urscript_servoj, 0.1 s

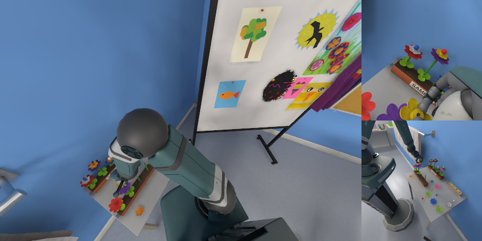R joints -56 31 130 -15 14, 302 398 232, -14 6 -99, 71 70 -6, 4, tips 18 33 107, 19 59 108, 7 44 67. Torso joints 811. Base. Camera 15 148 962, 64 -21 -74, -32 -95 0
servoj([-0.9754, 0.5423, 2.2692, -0.2666, 0.2524])
rq_move(246)
set_thumb([0.018, 0.033, 0.107])
set_index([0.019, 0.059, 0.108])
set_middle([0.007, 0.044, 0.067])
set_torso([0.811])
set_base([0.000, 0.000, 0.0000])

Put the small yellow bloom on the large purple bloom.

servoj([-0.9867, 0.5481, 2.2346, -0.1865, 0.1854])
rq_move(255)
set_thumb([0.018, 0.035, 0.105])
set_index([0.019, 0.055, 0.107])
set_base([0.000, 0.000, -0.0001])
